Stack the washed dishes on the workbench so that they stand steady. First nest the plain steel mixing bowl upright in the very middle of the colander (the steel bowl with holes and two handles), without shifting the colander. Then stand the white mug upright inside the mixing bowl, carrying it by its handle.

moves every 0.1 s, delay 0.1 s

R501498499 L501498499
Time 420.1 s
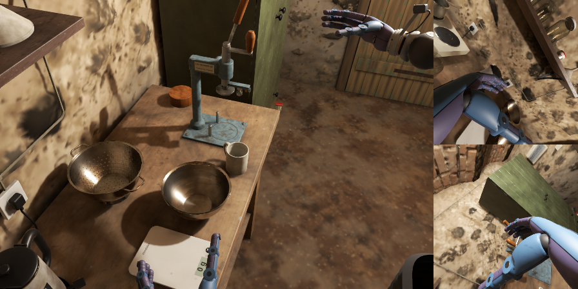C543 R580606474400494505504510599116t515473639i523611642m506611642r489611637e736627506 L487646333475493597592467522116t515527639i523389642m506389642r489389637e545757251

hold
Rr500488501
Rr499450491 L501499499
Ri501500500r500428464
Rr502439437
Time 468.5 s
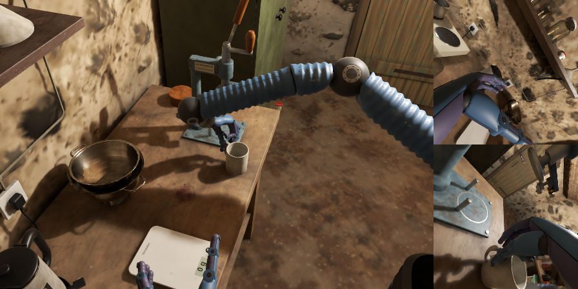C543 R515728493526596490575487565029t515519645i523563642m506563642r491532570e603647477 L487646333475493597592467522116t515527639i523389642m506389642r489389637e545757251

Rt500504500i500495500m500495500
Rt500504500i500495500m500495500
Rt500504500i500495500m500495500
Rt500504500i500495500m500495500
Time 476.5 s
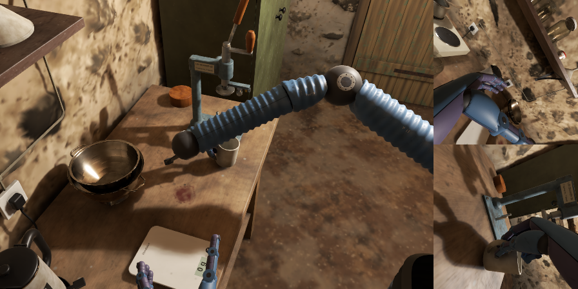C543 R502730483544587521497478598002t515535644i521555644m506549643r491536558e597649469 L487646333475493597592467522116t515527639i523389642m506389642r489389637e545757251

Rt500494501i499504498m501507499r500499502
Rt500487501i500509499m501514500r500498506
Rt500484500i502513499m501518500r500498506
Rt500486499i502511500m500519499r500498507
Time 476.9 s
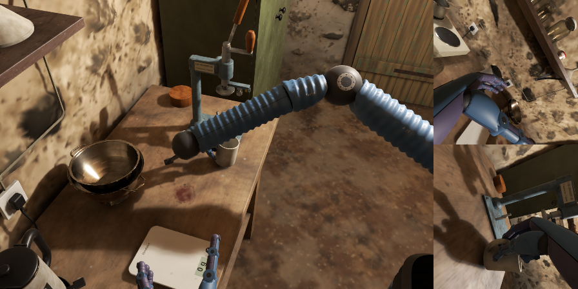C543 R502730483544587521497478598019t515526645i521561642m508559642r491534562e597649470 L487646333475493597592467522116t515527639i523389642m506389642r489389637e545757251

Rt500493499i502506500m499513499r500498506
Rr500498505
R502499502499499502500m498502500r500499503
R502499505499497503500m499499501
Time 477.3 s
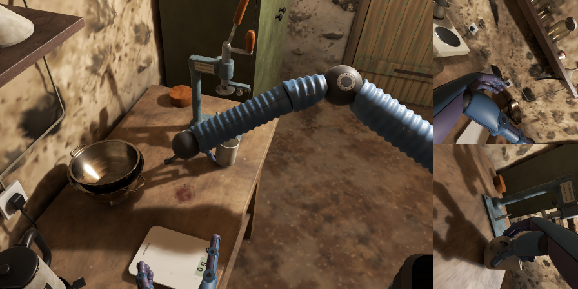C543 R502730483544587521497478598041t515516644i523569642m507575641r491531569e597649470 L487646333475493597592467522116t515527639i523389642m506389642r489389637e545757251

R502498509498495505500m499497501r500500501
R501497510497493506500m499496501
R500496508496492507500m500495501e510503518
R499495504495492507500i500499500m500495500e513508523
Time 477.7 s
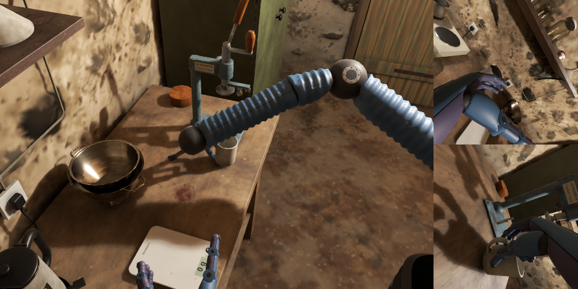C543 R501730487536591521490481598039t515516644i523569642m506572642r491531570e601647474 L487646333475493597592467522116t515527639i523389642m506389642r489389637e545757251

R499494501495492507500i500498500m500496500e512508521
R499494500496492507500m500497500
R500495499497494506500
R501495500498496504500
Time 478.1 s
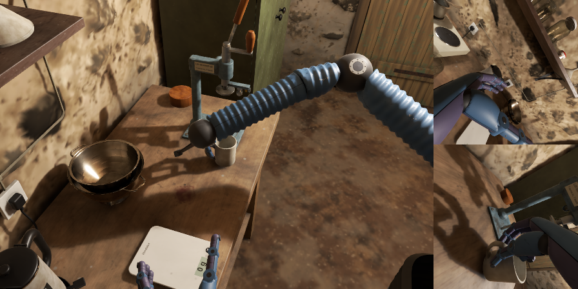C543 R500728487525595519482485597036t515516644i523568642m506567642r491531570e608647483 L487646333475493597592467522116t515527639i523389642m506389642r489389637e545757251

R501497500
R501498500499499501500
Ri500499500
R501498501
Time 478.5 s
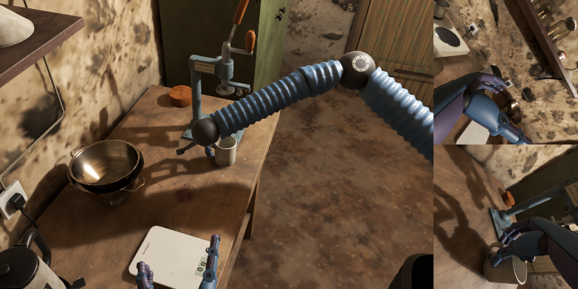C543 R499728487521596518478486597036t515516644i523568642m506566642r491531570e610646486 L487646333475493597592467522116t515527639i523389642m506389642r489389637e545757251

hold
hold
R501498503500502500500
R500498506500504500500
R500498506500504500500
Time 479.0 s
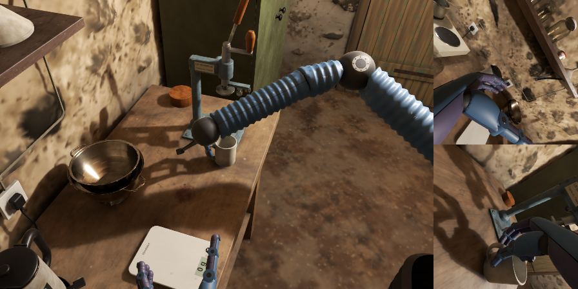C543 R499728487521596518479486597035t515516644i523567642m506566642r491531570e610647486 L487646333475493597592467522116t515527639i523389642m506389642r489389637e545757251

R500498506500504500500
R501498504500503500500
R501498502
hold
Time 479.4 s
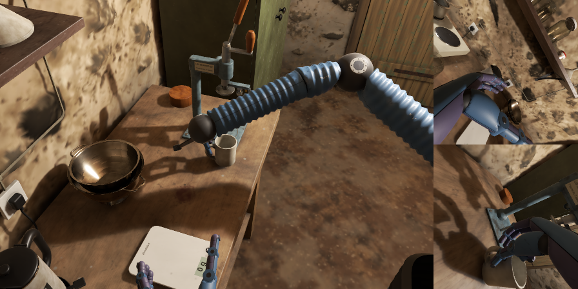C543 R499727489522596517485487598035t515516644i523567642m506566642r491531570e609648485 L487646333475493597592467522116t515527639i523389642m506389642r489389637e545757251

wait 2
Rt500504500i500497500m500496500
Rt500505500i500496500m500495500
Rt500505500i500496500m500495500
Rt500505500i500496500m500494500
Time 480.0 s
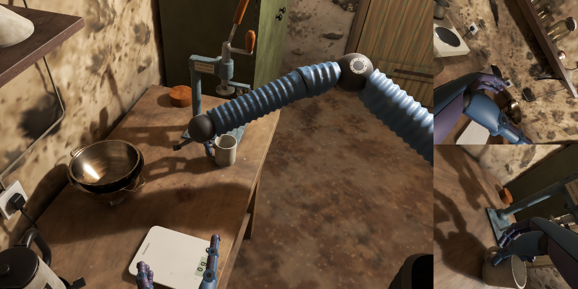C543 R499727489522596517485486598029t515520644i523564642m506563642r491531570e609648485 L487646333475493597592467522116t515527639i523389642m506389642r489389637e545757251

Rt500505500i500496500m500495500
Rt500505500i500496500m500494500
Rt500501500i500495500m500494500
Rt500499500i500495500m500494500
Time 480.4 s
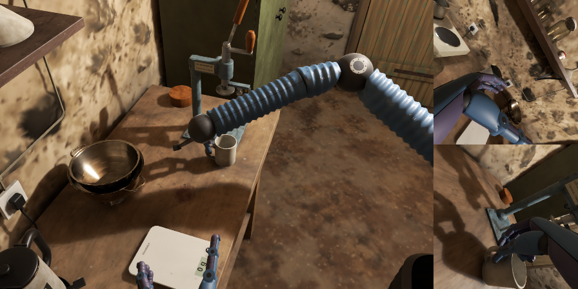C543 R499727489522596517485486598019t515524644i523560642m506557642r491531570e609648485 L487646333475493597592467522116t515527639i523389642m506389642r489389637e545757251

Ri500495500m500500499
Ri500495500
Ri501500500m500498499
Rt501516500i499495497m500491497r500500498
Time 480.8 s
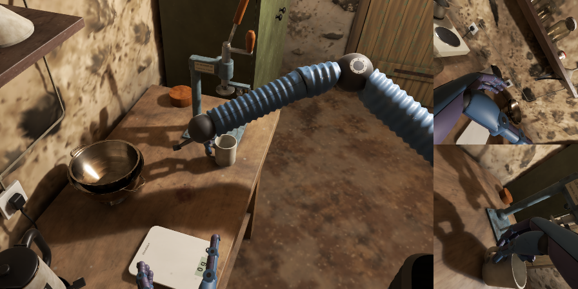C543 R499727489522596517485486598016t515523644i524554642m506555642r491531570e609648485 L487646333475493597592467522116t515527639i523389642m506389642r489389637e545757251

Rt502533497i497488494m499484493r500500496
Rt503544493i496482492m499481490
Ri496481491m499481489r500501496
Ri496479490m499480488r500501496
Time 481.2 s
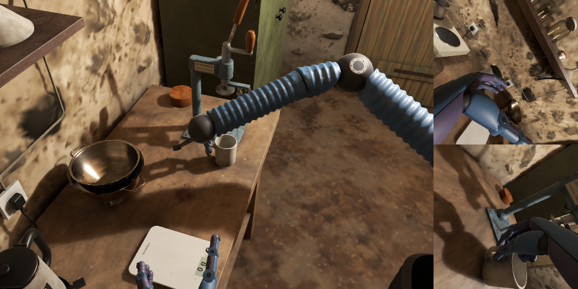C543 R498727489522596517485486598009t515529645i524554642m506552642r491531567e609648485 L487646333475493597592467522116t515527639i523389642m506389642r489389637e545757251

Rm499479488
Rr500501497
Rt505534494i495480491m496481489r500501497
R502495501t507524496i496484493m501484490r500501497
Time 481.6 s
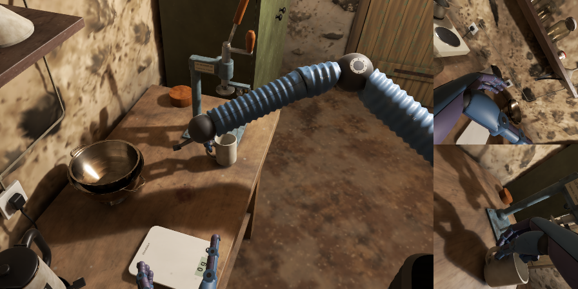C543 R498727489522596517485486598005t511532645i525554642m505551643r491533563e609648485 L487646333475493597592467522116t515527639i523389642m506389642r489389637e545757251

R502489501t507527495i495483492m501484490r500501497
R502483500t506532494i494481491m499482488
R501481500t506538493i494479490m499481487r500502498
R501482500m502482488e496496493
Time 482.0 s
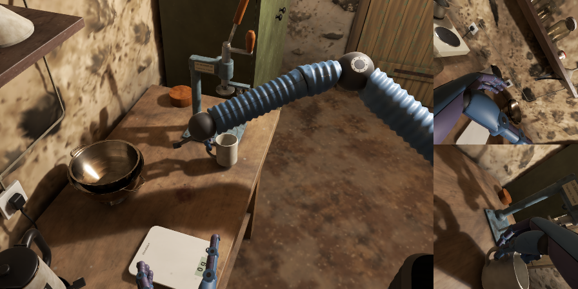C543 R499724489522596517485486598005t514532644i524554642m503550643r491534559e610647485 L487646333475493597592467522116t515527639i523389642m506389642r489389637e545757251

R501485501t503537492i495475489m504483490
R501489501t497533491i493473487
R501494500t490534491m498487493
R501496500t492535489i493479491m499496499
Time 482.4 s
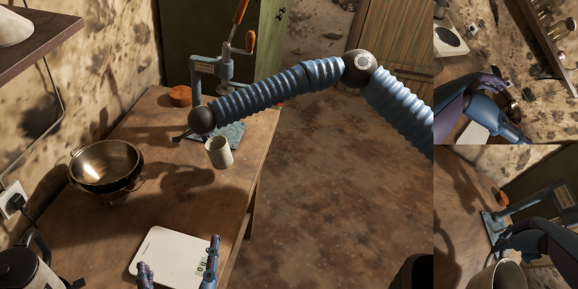C543 R499719489522596517485486598000t528543644i525549641m505533634r491536558e611644484 L487646333475493597592467522116t515527639i523389642m506389642r489389637e545757251

Rt497535489i494477490m501506508
R502499501i495475489
hold
hold
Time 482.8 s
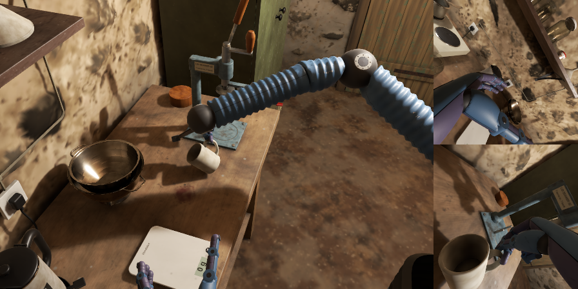C543 R498718489522596517485487598000t520545643i520553644m507522625r491536558e610644484 L487646333475493597592467522116t515527639i523389642m506389642r489389637e545757251

R504500501500500502500m497509510
R507500501499500504500t499529492i495475489m497510511
R510501502499500507500t498525493i495477489m498512511r500500501
R512502502499501509500t498522494i496477490m499512511
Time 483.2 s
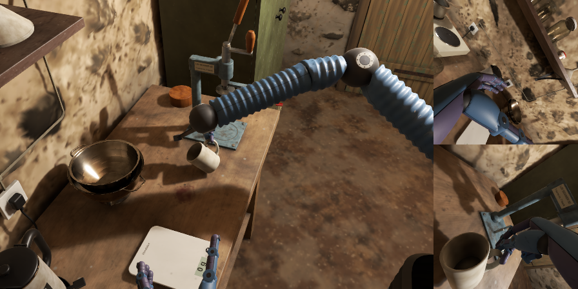C543 R499718489521596516485487598000t520545643i524553645m507522625r491536558e612643486 L487646333475493597592467522116t515527639i523389642m506389642r489389637e545757251

R513503502499501511500t499525492i496476489m500510509r500499501e517507521
R514503502499500511500t498515496i497481492m502514512r500499501e518514526
R514504503499500511500t497501499i496489496m502519515r500498503
R514504503499500512500t497504499i497487495m501518515r500499504
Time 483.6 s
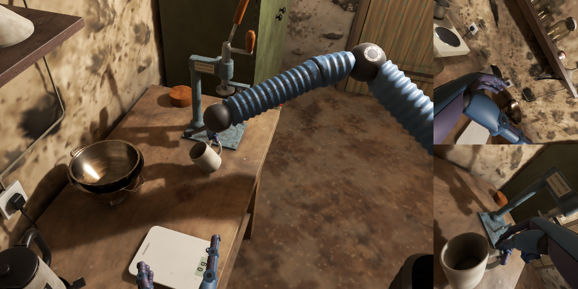C543 R504719489506599515487486598000t519545643i525552644m505522625r491535559e621645495 L487646333475493597592467522116t515527639i523389642m506389642r489389637e545757251

R514504502499500512500t496496500i497491497m502521516r500499504
R513504501498500511500t496495500i497491497r500499505
R513505501498500511500t496501499i497489495m502519515
R513505501498500511500t496502499i497488495r500499502
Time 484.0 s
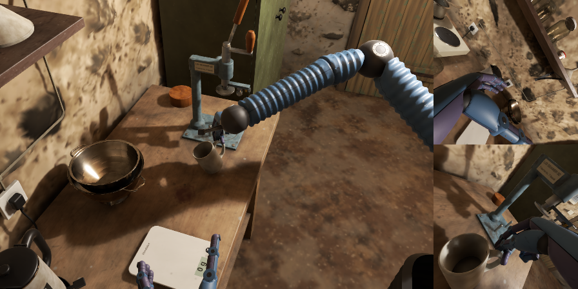C543 R508721490490599513489486598000t519544643i526552645m504523625r491533564e631646503 L487646333475493597592467522116t515527639i523389642m506389642r489389637e545757251

R513506502499500511500t496499500i497489496m502520516
R512506502499500512500t496494500i497492497m502522516r500500501
R512506501499501512500t496496500i497491497m502521516r500500502e515509513
R511506501498501511500t496502499i496488496m502519515r500500501e514509512
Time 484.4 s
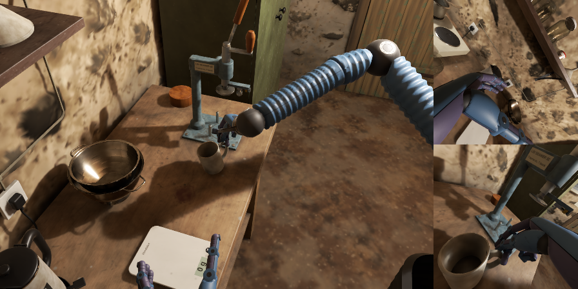C543 R512724491473596511492486599000t520544643i526552645m504523626r491532566e640650510 L487646333475493597592467522116t515527639i523389642m506389642r489389637e545757251

R511506501498500511500e514511512
R511507501499500511500t496498499i497490496m502520515r500500499e514512512
R510506501499500510500t495492500i498493497m502522516e511517512
R508504501499500509500r500499501e509520512
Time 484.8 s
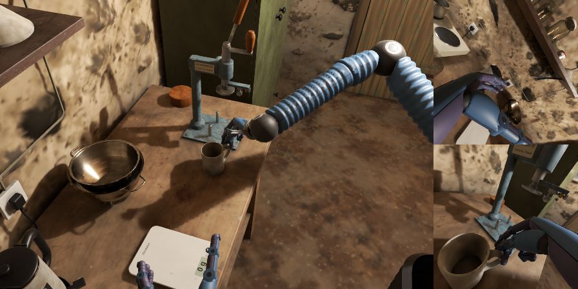C543 R516727491458590510494487599000t520544643i526552645m504523626r491532567e647653516 L487646333475493597592467522116t515527639i523389642m506389642r489389637e545757251

R506504501499500506500e506519510
R505502500500500504500r500499503e502515506
R503500499500500502500
R501500499500500501500
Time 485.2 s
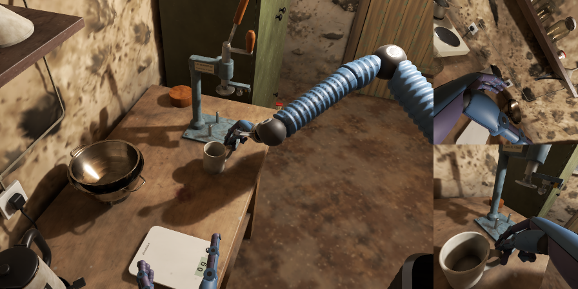C543 R518728491450586509496487599000t519544643i526552645m504523626r491531569e652660520 L487646333475493597592467522116t515527639i523389642m506389642r489389637e545757251

hold
hold
Ri498509500m501504498
Rm501501496
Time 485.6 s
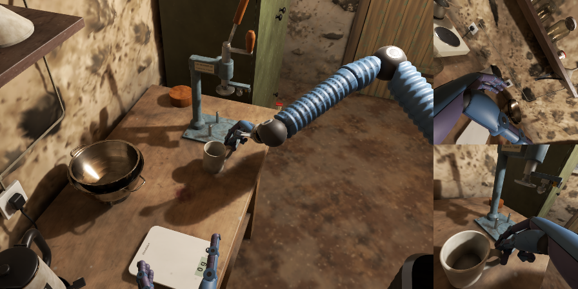C543 R518729491449586509496487599000t519545643i526552645m504523626r491531570e652661521 L487646333475493597592467522116t515527639i523389642m506389642r489389637e545757251

R501498500i498509500
Rt498495500i499508499m500501501
Rt499498500m500502502
R501499500500500501500t499497500i499502498m500501498
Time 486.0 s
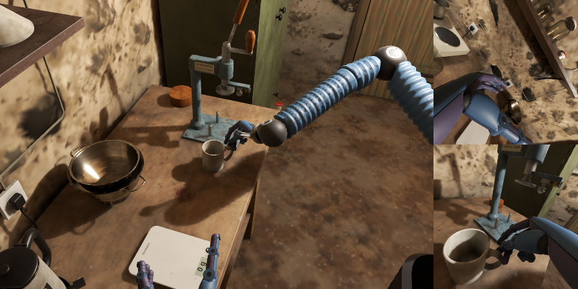C543 R518729491449586509496487599000t516540643i524562645m505523621r491531570e652661521 L487646333475493597592467522116t515527639i523389642m506389642r489389637e545757251

Ri499499498
hold
R501498499
hold
Rt499498500
hold
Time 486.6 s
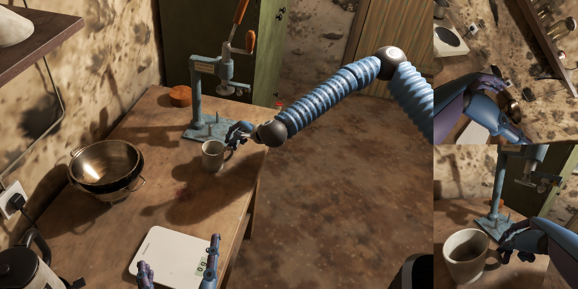C543 R518729491448585509496487599000t516539643i523565642m505523619r491531570e652661521 L487646333475493597592467522116t515527639i523389642m506389642r489389637e545757251

R502497500
R503491501
R505484503
R506480504
R506481503
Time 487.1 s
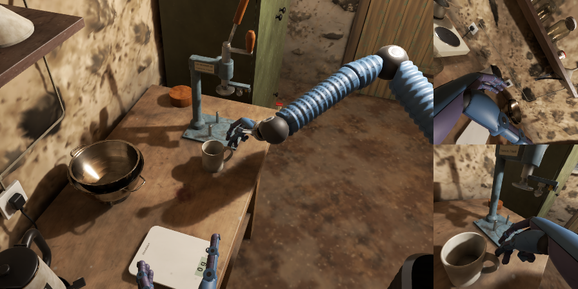C543 R519725492448585509496487599000t516538643i523565642m505523619r491531570e654660521 L487646333475493597592467522116t515527639i523389642m506389642r489389637e545757251

R504488501
R502495500
hold
hold
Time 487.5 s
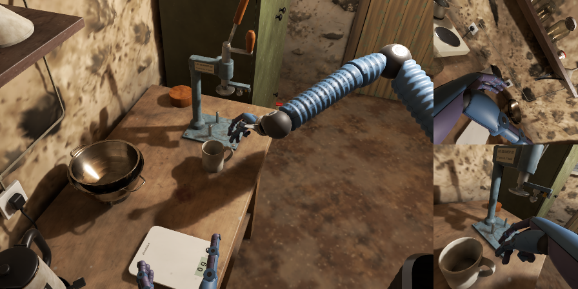C543 R520721493448585509496487599000t516538643i523565642m505523619r491531570e656660522 L487646333475493597592467522116t515527639i523389642m506389642r489389637e545757251

R500497498500499497500t499492501i501488500m500523520e494495496
R500496496501499494500t499488501i501492500m500531522
R499495494501498492500t499486501i501498500m501530517
R499496493501497490500t499487500i500507500m501519506
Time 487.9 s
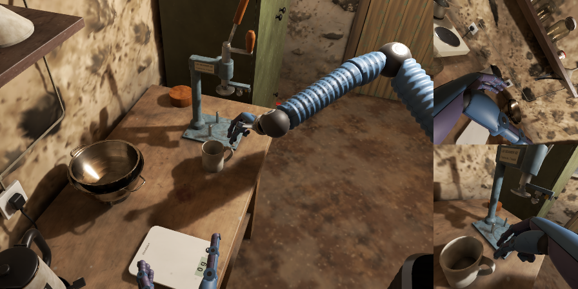C543 R520721492453588509494487599007t516530644i524556642m505548638r491531570e655658521 L487646333475493597592467522116t515527639i523389642m506389642r489389637e545757251

R498495493502497488500t499488500i500510500m501515502
R498494491502496487500
R498494491502496486500e480488486
R498495492502496486500t500498500e479488485
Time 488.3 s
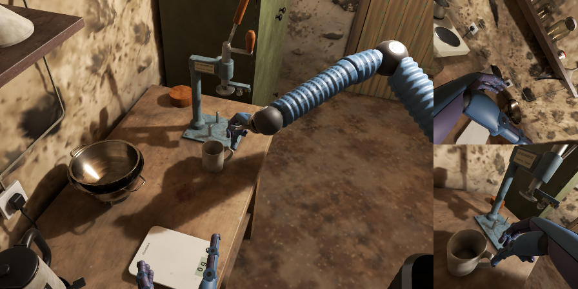C543 R519720489467594509487487598033t515518644i524566642m506565642r491531570e650654517 L487646333475493597592467522116t515527639i523389642m506389642r489389637e545757251

R498495492502497488500
R498496493501498490500
R499497496501498493500
R500497497501498495500
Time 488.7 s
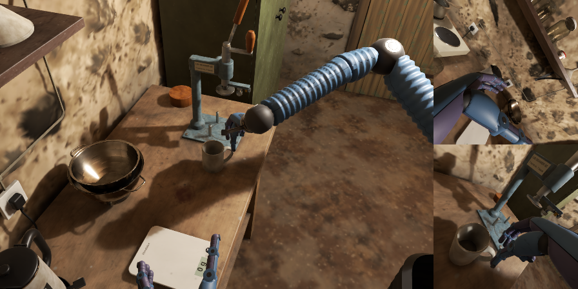C543 R519719486485598509480488597036t514516644i524567642m506567642r491531570e643649512 L487646333475493597592467522116t515527639i523389642m506389642r489389637e545757251

hold
R501498499500500499500
hold
hold
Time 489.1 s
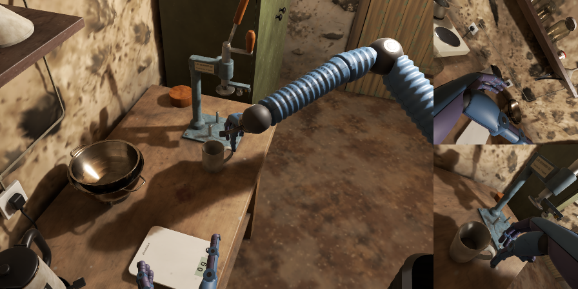C543 R519719485489599510479488597036t514516644i524567642m506567642r491531570e641649511 L487646333475493597592467522116t515527639i523389642m506389642r489389637e545757251

hold
R500504501
R500510502
R499514503
R499514502e493506499
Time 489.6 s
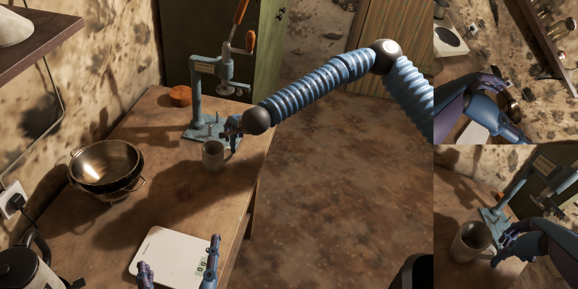C543 R519721486489599510479488597036t514516644i524567642m506567642r491531570e641650511 L487646333475493597592467522116t515527639i523389642m506389642r489389637e545757251

R500512502
R500508501
R501505501
R500501500
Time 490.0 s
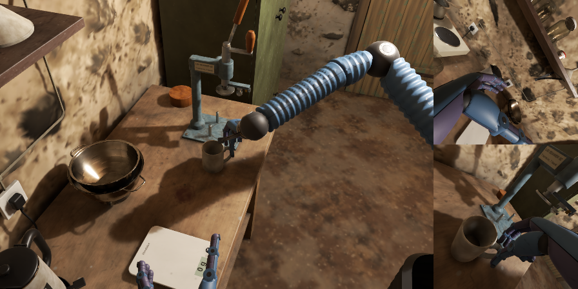C543 R518727487489599510479488597036t514516644i524567642m506567642r491531570e639652511 L487646333475493597592467522116t515527639i523389642m506389642r489389637e545757251

R501499500
hold
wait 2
R500499500t500504500i500497500m500497500
Rt500505500i500495500m500495500
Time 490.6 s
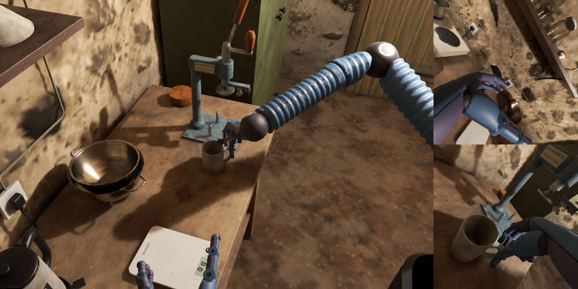C543 R518728487489599510479488597036t514516644i524567642m506567642r491531570e639652511 L487646333475493597592467522116t515527639i523389642m506389642r489389637e545757251

Rt500505500
Rt500505500i500495500m500495500
Rt500505500i500495500m500495500
Rt500505500i500495500m500495500
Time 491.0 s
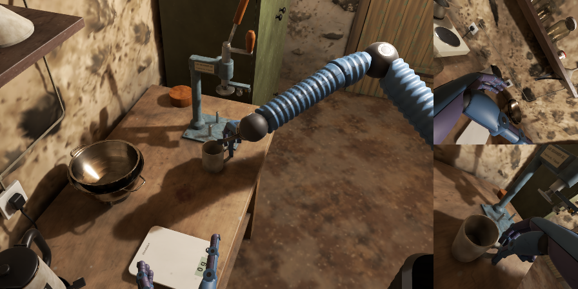C543 R518728487489599510479488597025t515522644i524561642m506562642r491531570e639652511 L487646333475493597592467522116t515527639i523389642m506389642r489389637e545757251

Rt500499500i500495500m500495500
Ri500495500m500495500
Ri500495500m500501500
Ri500495500m500502500
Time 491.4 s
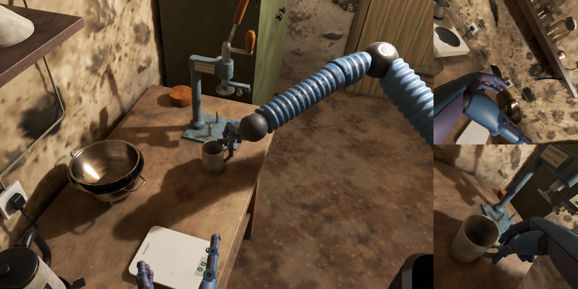C543 R518728487489599510479488597017t515523644i524555642m506556642r491531570e639652511 L487646333475493597592467522116t515527639i523389642m506389642r489389637e545757251

Ri500495500
Ri500495500
Ri500499500m500499500
Rt501517500i498494497m500492497r500501499
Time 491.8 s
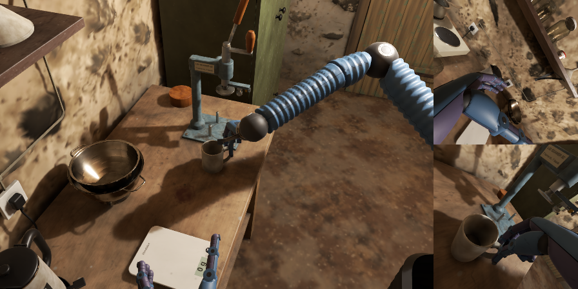C543 R518728487489599510479488597016t515522644i524549643m506558642r491531570e639652511 L487646333475493597592467522116t515527639i523389642m506389642r489389637e545757251

Rt502533497i496487493m499486493r500500496
Rt503543493i495482490m499483491r500500496
Rt504539494i495482490r500500496
Rt504539493i494478489m499481491r500501496
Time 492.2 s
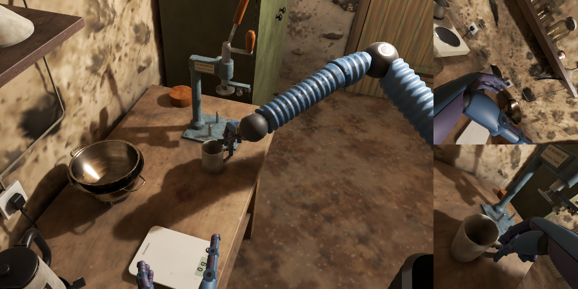C543 R518728487489599510479488597007t514530645i524549642m506555641r491531567e639652511 L487646333475493597592467522116t515527639i523389642m506389642r489389637e545757251

hold
Rr500501497
Rm501480490r500501497
hold
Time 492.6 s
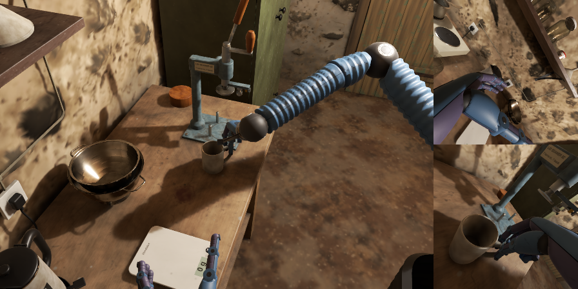C543 R518728487489599510479488597004t513532645i526547642m504555642r491533562e639652511 L487646333475493597592467522116t515527639i523389642m506389642r489389637e545757251

Rt506536493m500479489r500501497
R501497499i492482490m497478488r500501498
R501496499t512535493i492484491m497477487r500502498
hold
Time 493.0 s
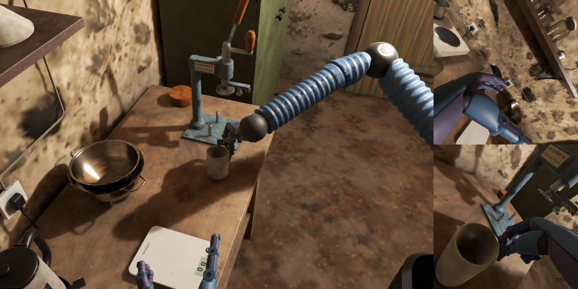C543 R518728487489599510479488597001t508534645i526544641m508556643r491534559e639652511 L487646333475493597592467522116t515527639i523389642m506389642r489389637e545757251

Rt512535492i495479488
hold
hold
R501491500t507537493m495480489
